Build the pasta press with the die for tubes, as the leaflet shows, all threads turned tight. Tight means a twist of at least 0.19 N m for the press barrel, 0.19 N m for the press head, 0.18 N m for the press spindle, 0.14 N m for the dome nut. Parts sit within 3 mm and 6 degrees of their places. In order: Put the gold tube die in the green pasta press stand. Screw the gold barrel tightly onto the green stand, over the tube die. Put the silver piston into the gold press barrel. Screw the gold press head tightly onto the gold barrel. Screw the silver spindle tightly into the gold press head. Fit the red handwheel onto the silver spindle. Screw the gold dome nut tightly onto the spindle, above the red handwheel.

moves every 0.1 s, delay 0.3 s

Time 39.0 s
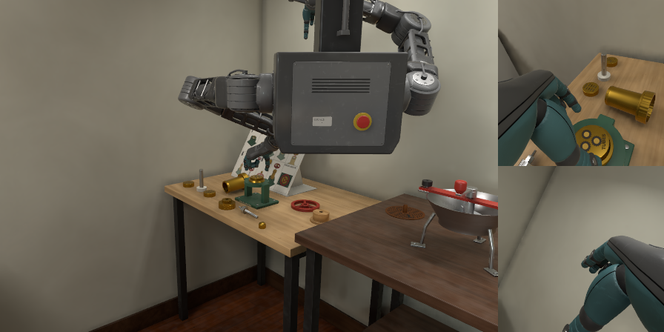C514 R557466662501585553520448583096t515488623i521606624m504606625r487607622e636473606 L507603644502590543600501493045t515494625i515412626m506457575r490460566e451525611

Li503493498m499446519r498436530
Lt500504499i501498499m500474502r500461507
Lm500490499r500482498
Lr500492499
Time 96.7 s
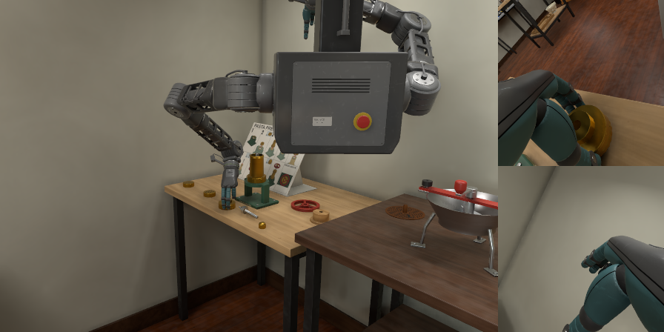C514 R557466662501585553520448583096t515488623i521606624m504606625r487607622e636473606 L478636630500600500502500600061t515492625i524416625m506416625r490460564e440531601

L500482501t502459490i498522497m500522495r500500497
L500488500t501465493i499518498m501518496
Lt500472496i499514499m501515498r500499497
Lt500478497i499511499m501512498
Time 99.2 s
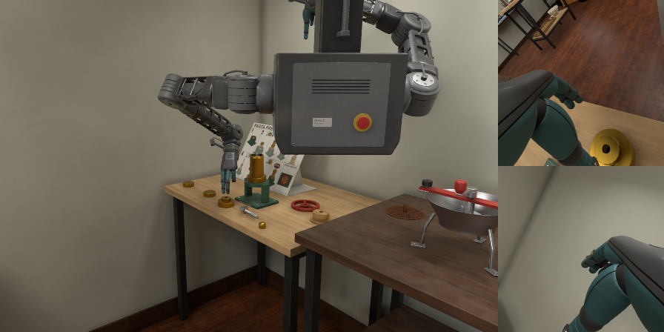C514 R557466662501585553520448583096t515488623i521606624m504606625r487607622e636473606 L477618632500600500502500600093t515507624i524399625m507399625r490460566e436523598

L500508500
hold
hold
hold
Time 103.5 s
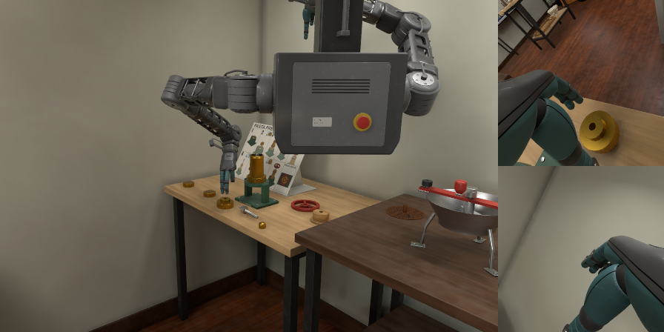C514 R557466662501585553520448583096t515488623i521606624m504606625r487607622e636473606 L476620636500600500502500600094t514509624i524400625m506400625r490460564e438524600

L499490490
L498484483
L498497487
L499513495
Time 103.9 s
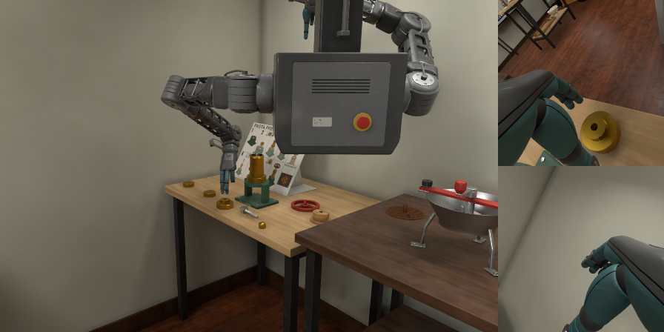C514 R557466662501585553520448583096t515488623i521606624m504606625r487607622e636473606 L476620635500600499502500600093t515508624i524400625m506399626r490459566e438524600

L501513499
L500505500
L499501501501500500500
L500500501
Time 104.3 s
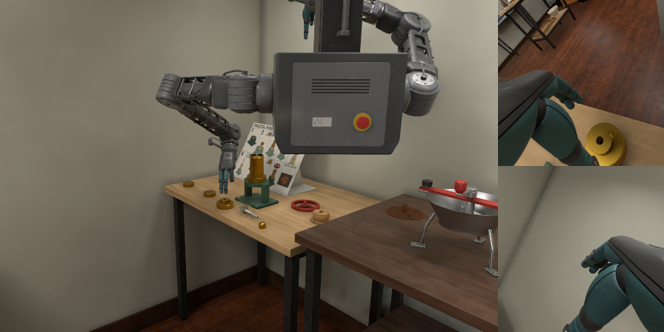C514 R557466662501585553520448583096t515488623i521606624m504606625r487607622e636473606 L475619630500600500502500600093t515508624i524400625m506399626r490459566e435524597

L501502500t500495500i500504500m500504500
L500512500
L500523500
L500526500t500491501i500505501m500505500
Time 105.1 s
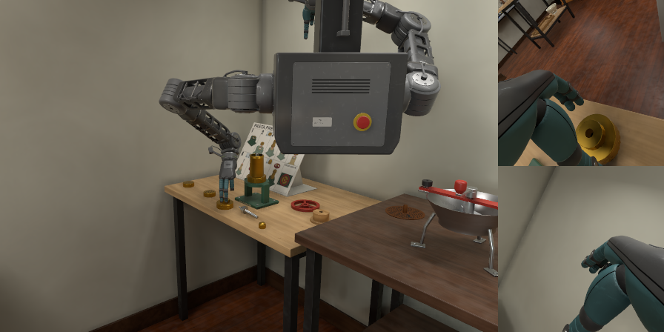C514 R557466662501585553520448583096t515488623i521606624m504606625r487607622e636473606 L476629630500600500502500600083t515502625i524404626m506404625r490459566e437528599

hold
hold
Lt500495500i500505500m500506500
Lt500489500i500511500m500512500
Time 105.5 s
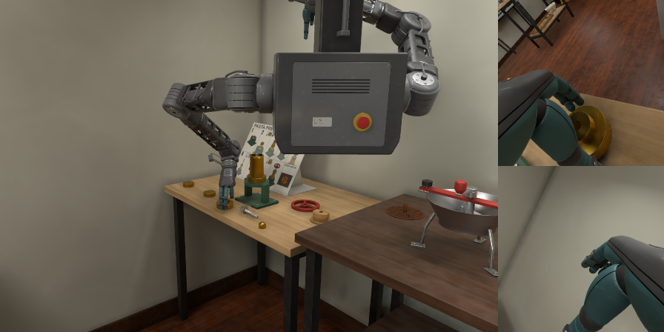C514 R557466662501585553520448583096t515488623i521606624m504606625r487607622e636473606 L475636630500600500502500600083t515502625i524404626m506404625r490459566e440532600

Li500511500m500512500
Lt500490500i500510500m500505500
Lt500502500i500504500
Lt500494500i500502500m500504499
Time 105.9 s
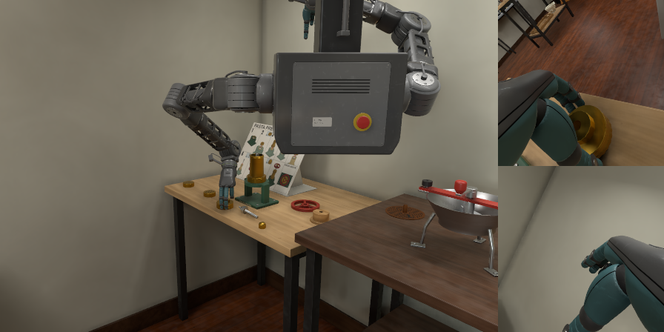C514 R557466662501585553520448583096t515488623i521606624m504606625r487607622e636473606 L475636630500600500502500600069t515496625i524411626m506412626r490459566e439531600

Lt501476497i499510499m500513497r500500498
Lt503458492i498519498m500520495r500500497
L500499500t504455490i498521498m500522495
L500492500t504455488i498524496m500524494r500500497
L500485500r500500497e498490500
L500482501t503457489i498523497
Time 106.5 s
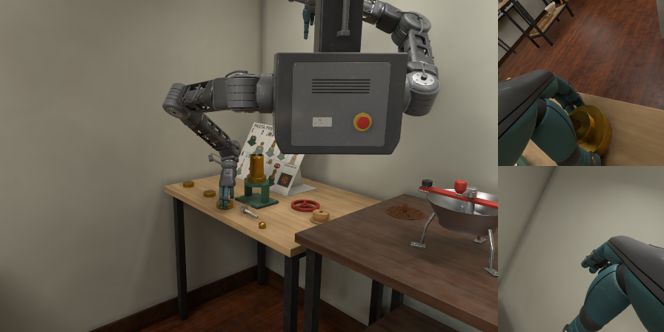C514 R557466662501585553520448583096t515488623i521606624m504606625r487607622e636473606 L475636630500600500502500600061t515492625i524415625m506415625r490459564e439531600

L500482501t502462492i498520498m500520496r500500497
L500489500t502469494i499516498m500516497
L500496500t501478497i499511499m500512498r500499497
Lt501484499i499508500m500509499
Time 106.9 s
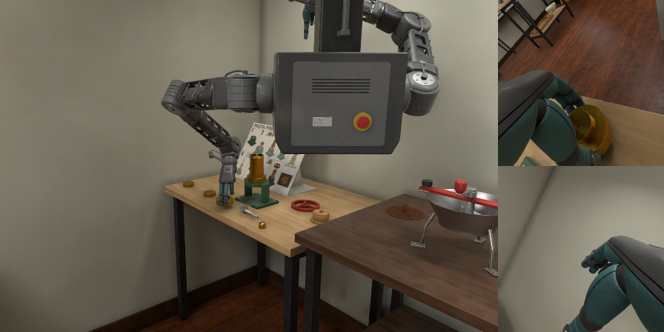C514 R557466662501585553520448583096t515488623i521606624m504606625r487607622e636473606 L475631631500600500502500600060t515491625i524416625m506416625r490459560e438528600

Lt500488499i499506499m500507499r500499498
Lt500491500i499504500m500505500
L500492500t500496500i500502500m500502500r500500501
L500484500t500501500i500499500m500499500
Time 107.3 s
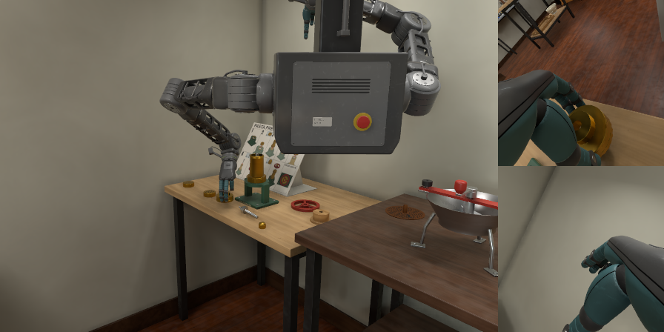C514 R557466662501585553520448583096t515488623i521606624m504606625r487607622e636473606 L476628630500600500502500600062t515492624i524416625m506416625r490459557e438527599

L499481501t500502500i500497500m500497500
L499484500t500504500i500495500m500495500
L500491500t500515499i500485500m500484500r500501504
Lm500486500r500501505
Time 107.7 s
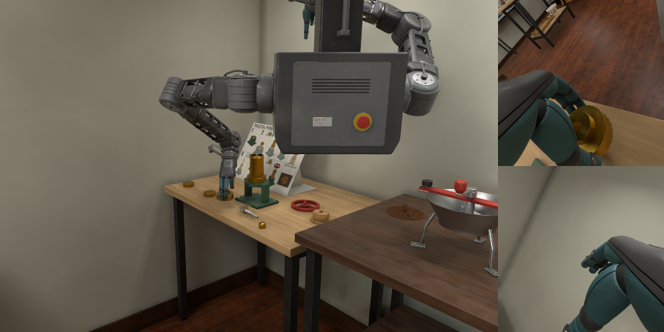C514 R557466662501585553520448583096t515488623i521606624m504606625r487607622e636473606 L476625630500600500502500600064t515494624i524415625m506415626r490458557e437526598

Lt500509500r500501506
Lr500501504
Lr500500503
Lt500499500r500500502
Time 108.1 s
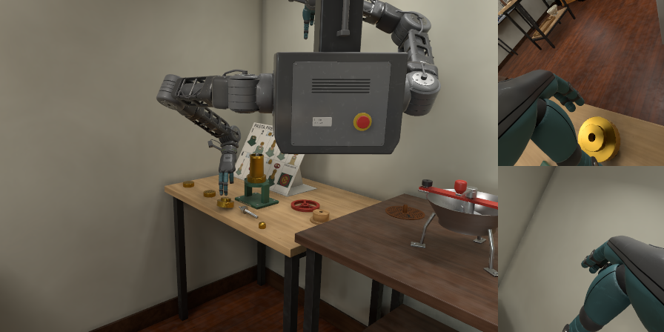C514 R557466662501585553520448583096t515488623i521606624m504606625r487607622e636473606 L475621631500600500502500600089t515506624i524401626m506402626r490459561e435524597

Lt500499500
L502496498
L508487493
L510487491
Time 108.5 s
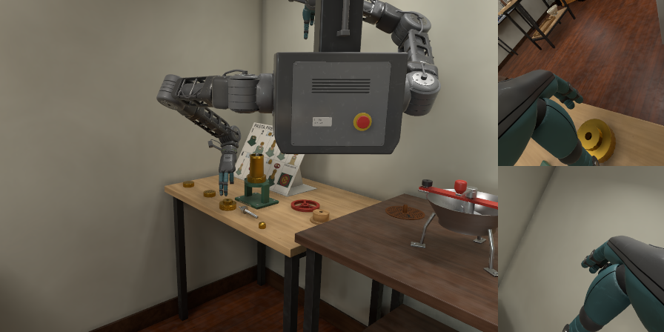C514 R557466662501585553520448583096t515488623i521606624m504606625r487607622e636473606 L475621631500600500502500600094t515508624i524399625m506399626r490460565e435524597

L506502494
L502514498
L500511500
L500503500
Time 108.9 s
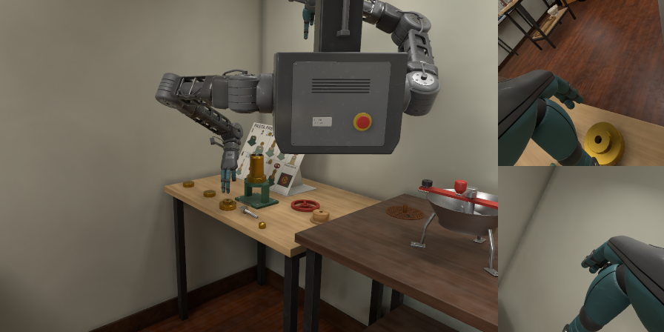C514 R557466662501585553520448583096t515488623i521606624m504606625r487607622e636473606 L478617628500600500502500600093t515507624i524399625m506399626r490460566e434522596

hold
hold
L500512500t500496500i500505500m500504500
L500524500
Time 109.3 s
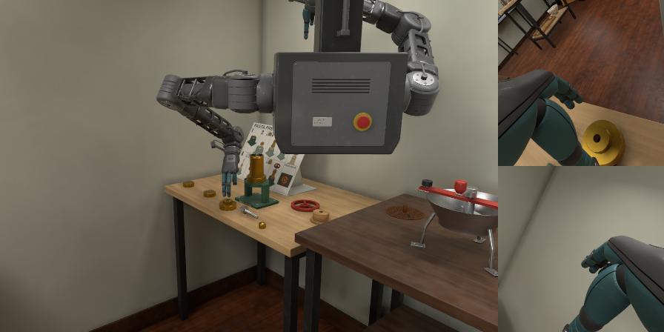C514 R557466662501585553520448583096t515488623i521606624m504606625r487607622e636473606 L478621628500600500502500600093t515507624i524399625m506399626r490460566e435524597

L500527499t500498500i500502500m500499500
L500524500t500489501i500504501m500504500r500500499
L500520500t500499500i499500500m500502500r500500501
L500516500i500500499r500500501
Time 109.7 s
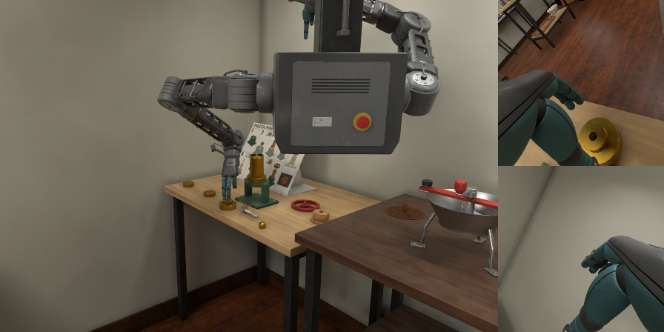C514 R557466662501585553520448583096t515488623i521606624m504606625r487607622e636473606 L478626628500600500502500600086t515504624i524403625m506402626r490460566e436526598

L500509500i500498499r500500501
hold
hold
Lt500494500i500508501m500505500
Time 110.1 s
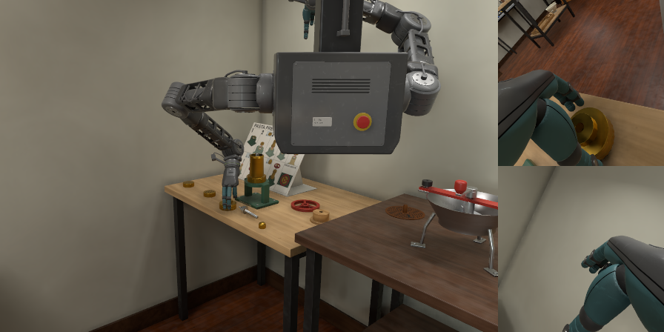C514 R557466662501585553520448583096t515488623i521606624m504606625r487607622e636473606 L479635627500600500502500600081t515500625i523405626m506404626r490460566e439531600

Lt500488500i500514501m500511500
Lt500488500i500513500m500511500
Lt500497500i500500499m500501500r500500499
Lt501484500i499505500m500506499r500500498
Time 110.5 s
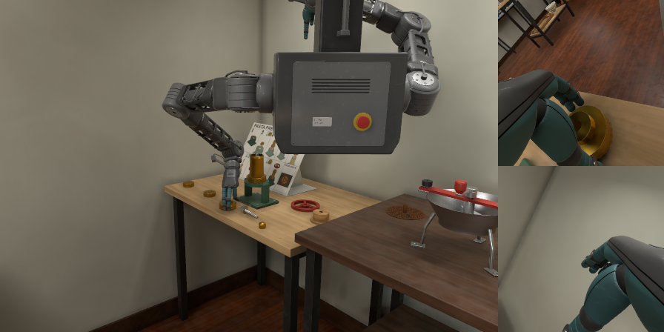C514 R557466662501585553520448583096t515488623i521606624m504606625r487607622e636473606 L479635628500600500502500600077t515499625i524407626m506406626r490460567e439531600

Lt502467495i499514499m500513497r500500497
L500499500t503456490i498521498m500520495r500500497
L500493500t503459490m500519496r500500497
L500486500t504456487i498526496m500524494r500500497e496490497
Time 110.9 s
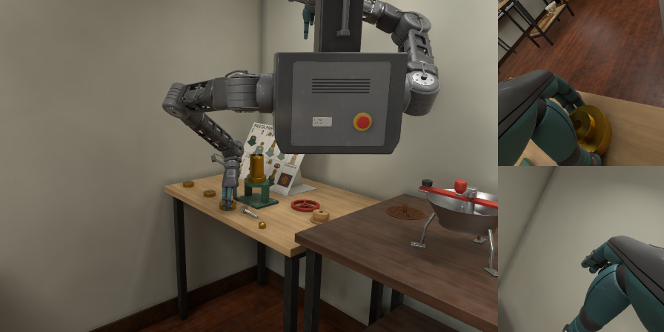C514 R557466662501585553520448583096t515488623i521606624m504606625r487607622e636473606 L479635628500600500502500600063t515491625i524413625m506413625r490460565e439531600

L500482500t504458488m500523495r500500497e497488499
L500482501t503463491i499522498m500520496r500500497e495490496
L500488500t502469494i499517498m500516497r500499497e497495498
Lt501477497i499513499m500511498r500499497e498498498
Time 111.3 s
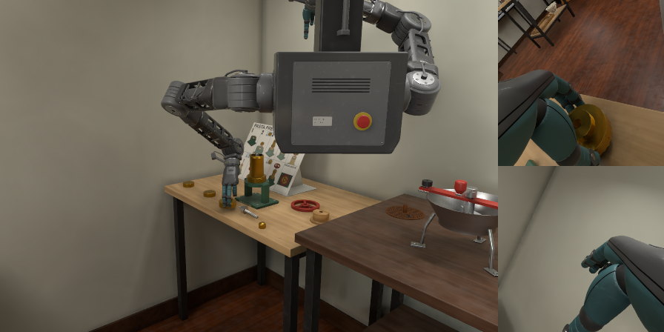C514 R557466662501585553520448583096t515488623i521606624m504606625r487607622e636472606 L478632627500600500502500600060t515489625i524414625m506414625r490460561e438530600

Lt501484498i498510500m500508499
Lt501488499i499507500m500506499r500499498
Lt500490499i499506500m500505500
Lt501485499i499509500m500507499r500499499
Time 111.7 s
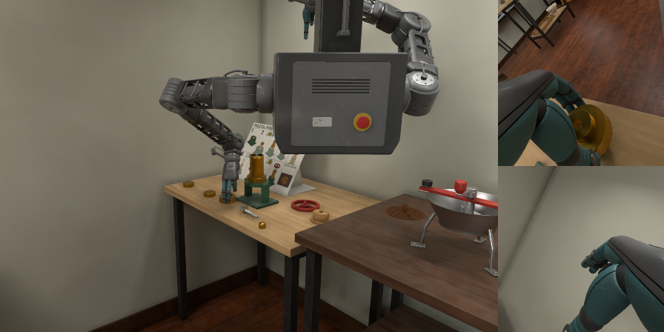C514 R557466662501585553520448583096t515488623i521606624m504606625r487607622e636473606 L479628627500600500502500600061t515491625i524414625m506415625r490459558e437527599

L501492501500499500500t501473496i499514499m500513498r500499500
L503479502500497500500t503460491i498521498m499519496
L506466505500492500500t503458489i498522497m499520495
L509457507500486500500t503459490i498523497m500520495
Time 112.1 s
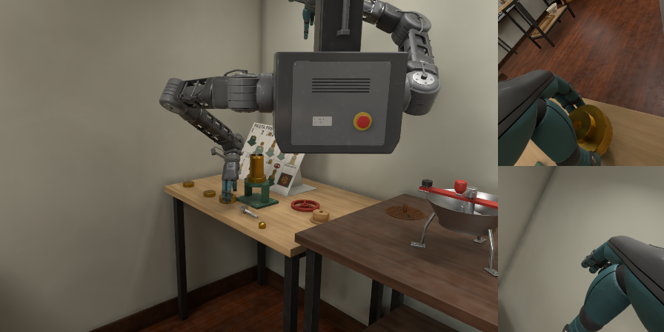C514 R557466662501585553520448583096t515488623i521606624m504606625r487607622e636472606 L479628627500600500502500600062t515491624i524414625m506414625r490458556e437527599

L512453509500483500500t503462491i498521497m500519496
L513452510500482500500t502467494i498518498m500516497r500500499e494483492
L514452510499482500500t502474496i498514499m500513498e495482493
L513452509499482500500t501481498i499511500m500509499
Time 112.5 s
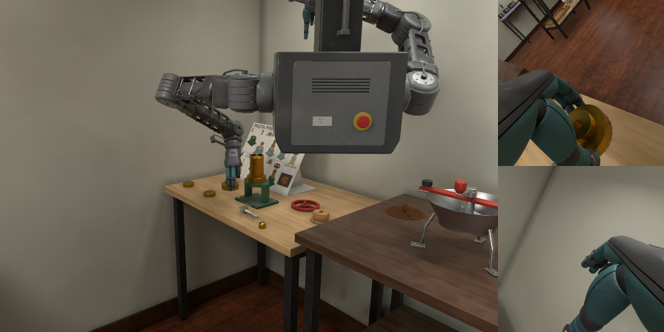C514 R557466662501585553520448583096t515488623i521606624m504606625r487607622e636472606 L482612630500600500487500599060t515490624i524415625m506415625r490457556e434523596

L514452509500482500500t501486499i500508500m501507499
L515453510500482500500t500489499i500507499m501506499
L518459512500482500500t501486499i499509499
L523468516500482500500t501476497i498513499m500511498r500500501
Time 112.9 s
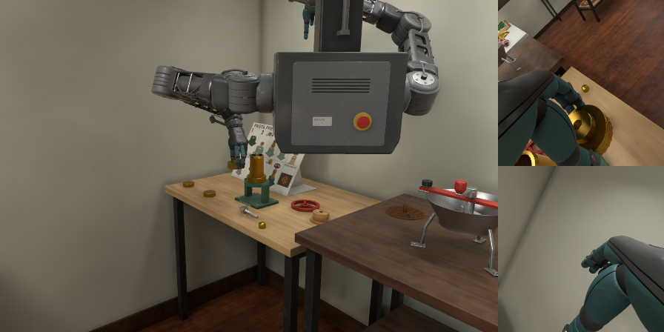C514 R557466662501585553520448583096t515488623i521606624m504606625r487607622e636473606 L488592634500600500461500592061t515491624i524414626m506415625r490457556e432516592

L529480520500482500500t502464493i498518498m499517496
L534491522500483499500t503462492i498520498m499518496e515493517
L530502519500487499500
L518512512501492500500t503465493i499518498m500516497
